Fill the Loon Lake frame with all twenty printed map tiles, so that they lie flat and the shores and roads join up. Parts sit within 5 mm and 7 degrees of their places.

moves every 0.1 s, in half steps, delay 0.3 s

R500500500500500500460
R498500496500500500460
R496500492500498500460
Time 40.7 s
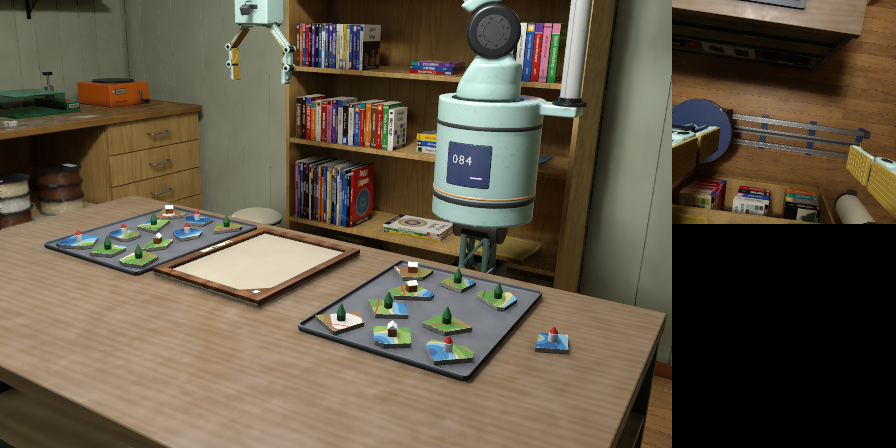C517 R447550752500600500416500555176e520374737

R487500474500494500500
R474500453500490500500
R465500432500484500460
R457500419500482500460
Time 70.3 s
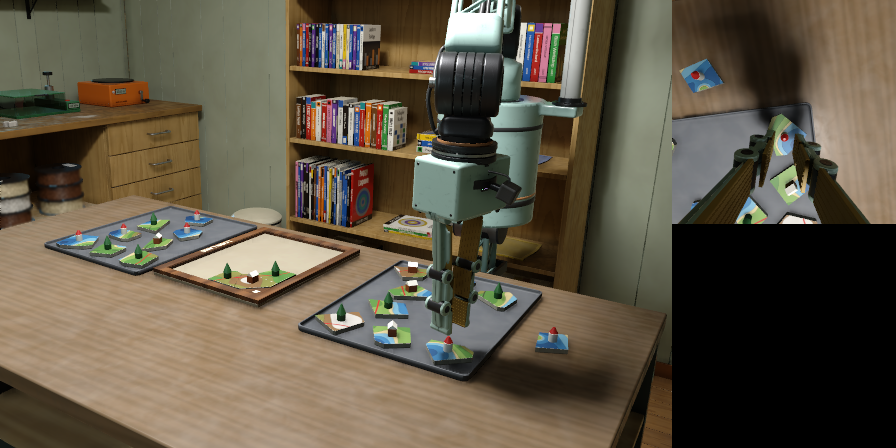C517 R546609481500600501426500433030e570453572

R498506499
R498514499
R498530499
R500540500
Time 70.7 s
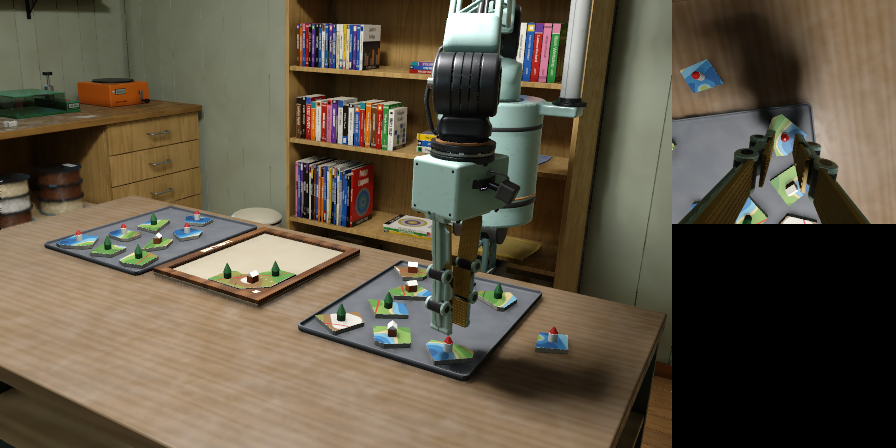C517 R546609482500600500426500433029e569453573

R500538500
R500522500
R502508501499500502500
hold
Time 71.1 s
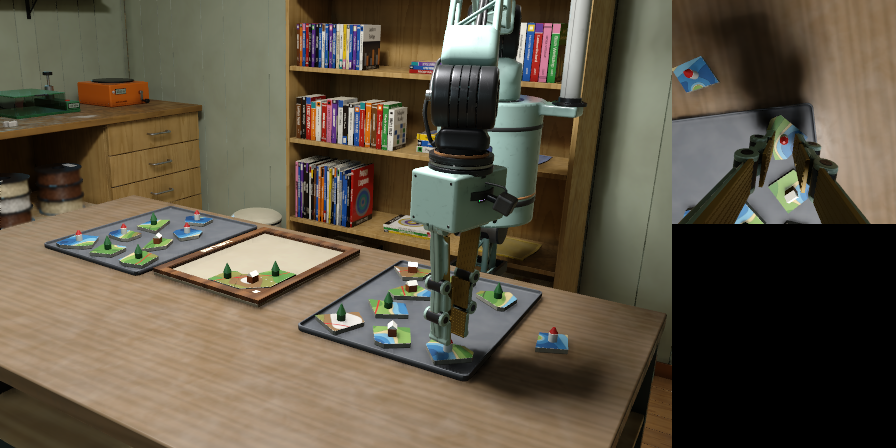C517 R546614481501600500426501433030e569457571

hold
R498500499500500500471
hold
R500500500
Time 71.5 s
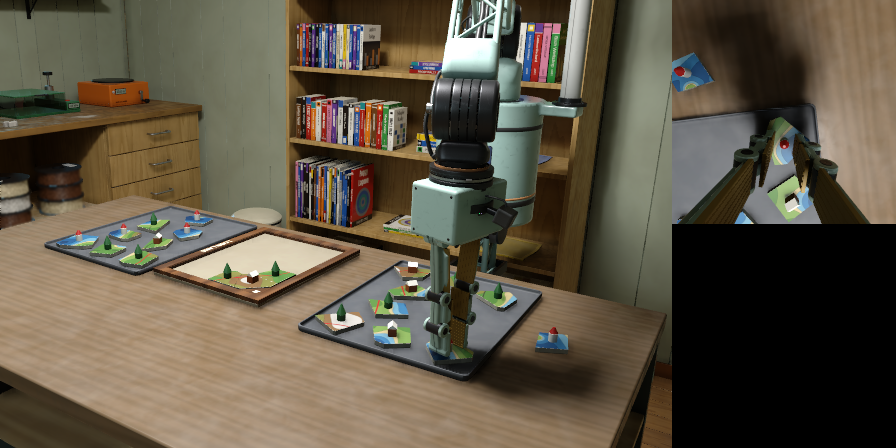C517 R546617481500600500426500433029e569459570

hold
hold
hold
hold
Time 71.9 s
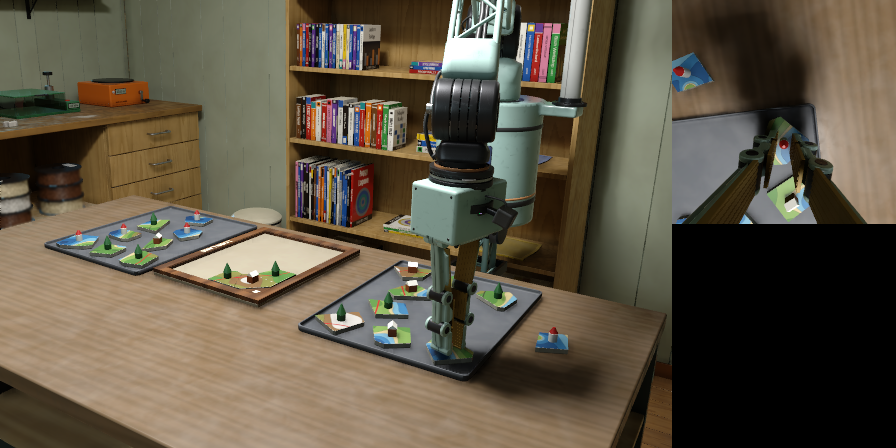C517 R546617481500600500426500433014e569459570

hold
R499486502
R495470504500504500500
R484452516500512500500
R469444530500524500500
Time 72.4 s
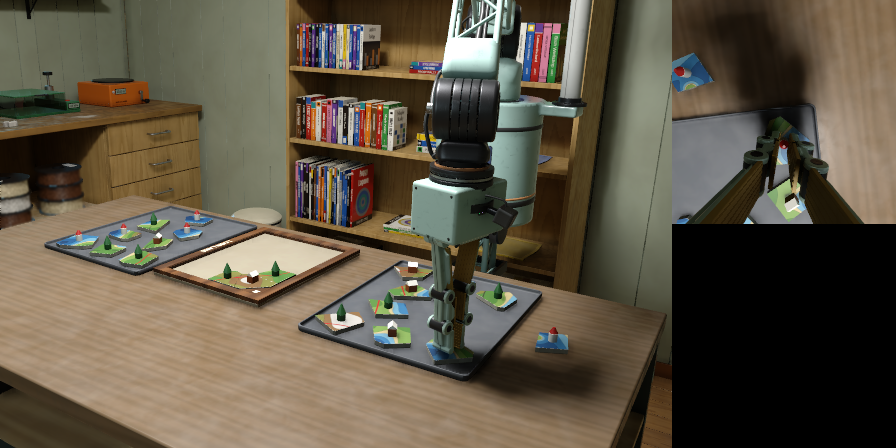C517 R546617481500600500426500433012e569459570

R447448551501538498500
R430462569501552498500
R420482581504560498500
R417492584504562498500
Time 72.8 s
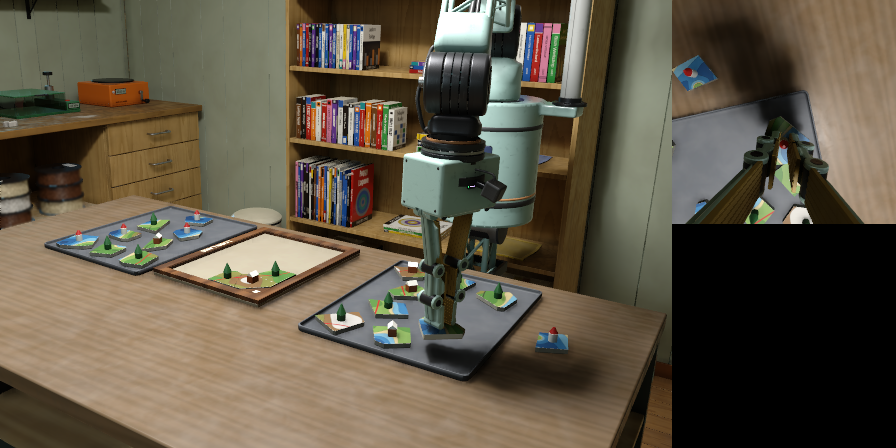C517 R541607486499600499418499443012e567450574

R416500583503560499500
R415502584504562501500
R416500583503562502500
R417500584504562501500
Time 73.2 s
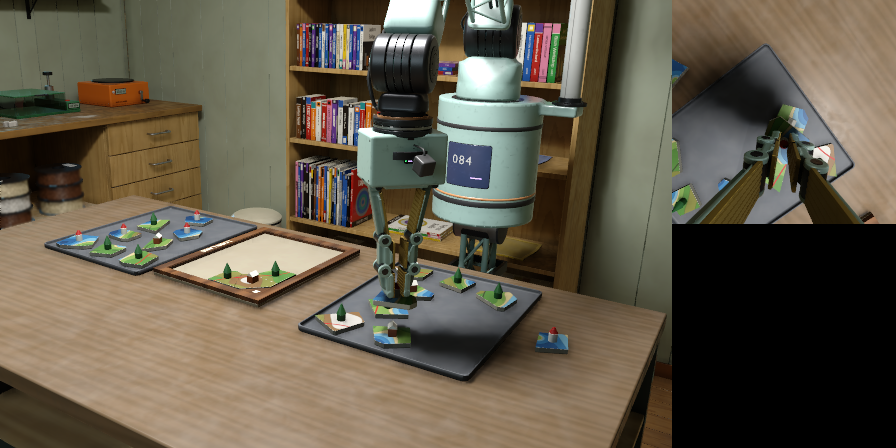C517 R524604503501600499401500483012e557439583

R417500584503562499500
R416498583503562499500
R416498583502562501500
R416502583503562502500
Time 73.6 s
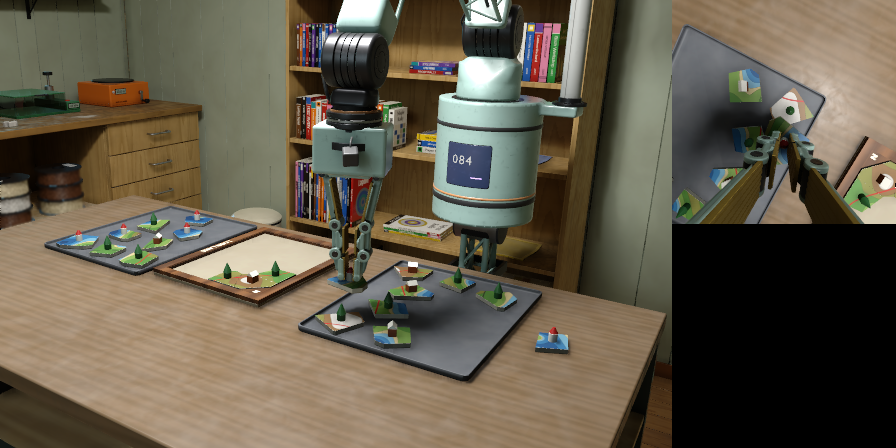C517 R507604520501600499404501529012e544433591

R416500583503562502500
R416498583503560502500
R417498584502560501500
R420502581502560501500
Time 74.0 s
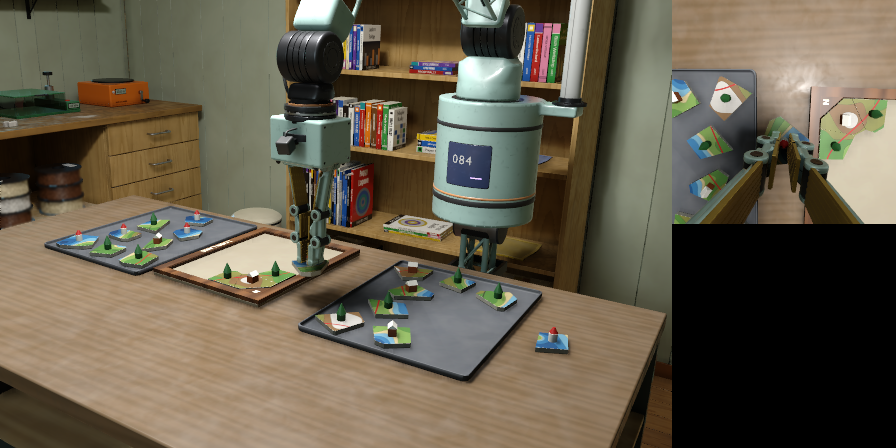C517 R489604538501600499427501569012e532429601

R425510572503556499500
R438520562503546499500
R459530542503530502500
R478534521502516504500
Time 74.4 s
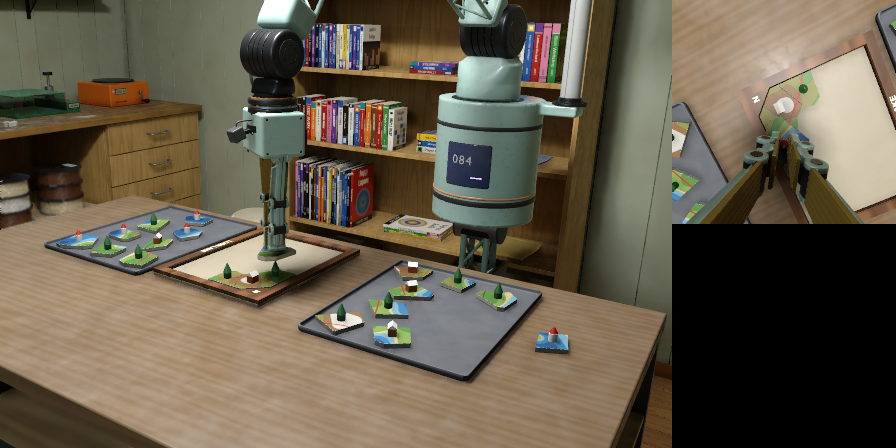C517 R472604555501600499464501593012e520427611

R494530505
R500524500
R503512499
hold
